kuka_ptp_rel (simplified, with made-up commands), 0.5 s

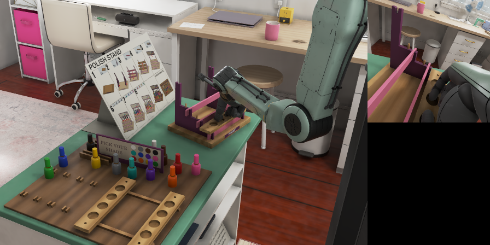R joints 62 1 92 -32 -69 85, 234 -487 54, 22 -21 -95, -72 -70 -2, 11, tips 22 37 129, 23 79 131, 8 53 85, -13 50 75. Torso joints 706. Base. Camera 480 900 803, -6 -87 -48, -100 6 2

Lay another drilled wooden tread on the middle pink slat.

PTP_REL {A1 -2.12, A2 -0.94, A3 7.29, A4 0.39, A5 -6.20, A6 -1.97}
GRIP(9.9)
SET_thumb({thumb_x 0.9, thumb_y -1.0, thumb_z 0.0})
SET_index({index_x 0.3, index_y -4.5, index_z -0.1})
SET_middle({middle_x 0.0, middle_y -0.6, middle_z 1.4})
SET_ring({ring_x 0.0, ring_y -1.3, ring_z 1.5})
